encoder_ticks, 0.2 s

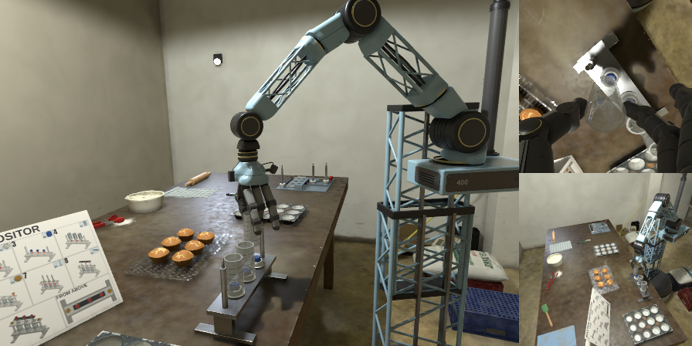R joints 92 41 10 95 -9 45 -101, 127 -703 231, 0 1 -100, 92 40 0, 43, tips 0 -35 175, 30 94 176, 0 32 178, -30 95 176. Torso joints 720. Base. Camera 1108 -767 566, -98 9 -20, 10 99 -3
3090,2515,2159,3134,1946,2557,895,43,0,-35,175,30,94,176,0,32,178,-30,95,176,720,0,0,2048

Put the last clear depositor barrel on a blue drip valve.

3079,2527,2156,3150,1942,2529,905,29,0,-12,168,30,94,176,0,-2,165,-30,96,176,720,0,0,2048
